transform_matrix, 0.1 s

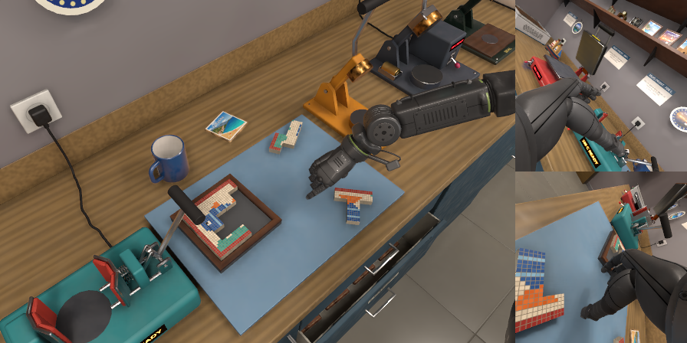R 450 -367 929, 28 -13 -95, 48 88 2, 46, tips 13 -1 105, 13 79 105, 6 36 62, -8 34 56, -18 33 50. L 457 240 1162, 60 -80 -3, -80 -59 -8, 81, tips 13 10 103, 18 -89 104, 3 -89 105, -11 -90 102, -24 -88 86. Base. Camera 375 203 1700, 23 -57 -79, -93 -37 -1
right matrix: -0.833 0.478 0.279 0.450 0.462 0.878 -0.125 -0.367 -0.305 0.024 -0.952 0.929; gripper: 0.046; thumb: 0.013 -0.001 0.105; index: 0.013 0.079 0.105; middle: 0.006 0.036 0.062; ring: -0.008 0.034 0.056; little: -0.018 0.033 0.050
left matrix: -0.043 -0.802 0.595 0.457 -0.071 -0.592 -0.803 0.240 0.997 -0.076 -0.031 1.162; gripper: 0.081; thumb: 0.013 0.010 0.103; index: 0.018 -0.089 0.104; middle: 0.003 -0.089 0.105; ring: -0.011 -0.090 0.102; little: -0.024 -0.088 0.086
base: 0.000 0.000 0.000

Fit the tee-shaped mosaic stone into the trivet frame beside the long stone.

right matrix: -0.900 0.275 0.339 0.421 0.269 0.961 -0.066 -0.380 -0.344 0.031 -0.938 0.929; ring: -0.008 0.034 0.055; little: -0.017 0.032 0.049
left matrix: -0.043 -0.802 0.596 0.456 -0.070 -0.592 -0.803 0.240 0.997 -0.076 -0.031 1.162
